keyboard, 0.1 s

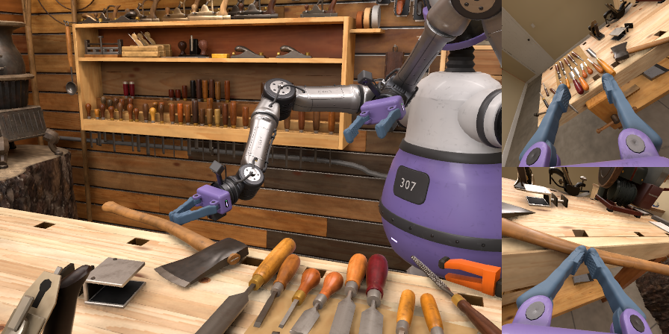R -160 353 970, -72 20 -66, -68 0 73, 0. L 232 162 952, -53 31 -79, -76 24 61, 54. Camera 373, 0 24 97, 100 0 0

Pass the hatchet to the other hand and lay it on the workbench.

R> a10 f1 s8 e1
